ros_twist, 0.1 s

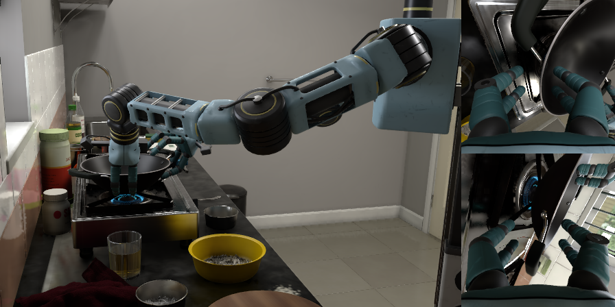R 671 79 172, 54 71 -46, 5 52 85, 70, tips 19 -43 131, 19 43 131, -19 43 131, -19 -42 131. L 643 270 169, 28 -40 -87, 43 -76 49, 44, tips 18 30 131, 19 -30 131, -19 -30 131, -19 31 131. Camera 10 1209 493, 36 -91 -22, -93 -37 2

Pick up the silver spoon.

right_twist: {linear: {x: -0.007, y: -0.007, z: 0.007}, angular: {x: 0.00, y: 0.00, z: 0.00}}
right_gripper: {position: 0.070}
right_thumb: {thumb_x: 0.000, thumb_y: 0.000, thumb_z: 0.000}
right_index: {index_x: 0.000, index_y: 0.000, index_z: 0.000}
right_middle: {middle_x: 0.000, middle_y: 0.000, middle_z: 0.000}
right_ring: {ring_x: 0.000, ring_y: 0.000, ring_z: 0.000}
left_twist: {linear: {x: -0.004, y: 0.006, z: 0.009}, angular: {x: 0.00, y: 0.00, z: 0.00}}
left_gripper: {position: 0.044}
left_thumb: {thumb_x: 0.000, thumb_y: 0.000, thumb_z: 0.000}
left_index: {index_x: 0.000, index_y: 0.000, index_z: 0.000}
left_middle: {middle_x: 0.000, middle_y: 0.000, middle_z: 0.000}
left_ring: {ring_x: 0.000, ring_y: 0.000, ring_z: 0.000}
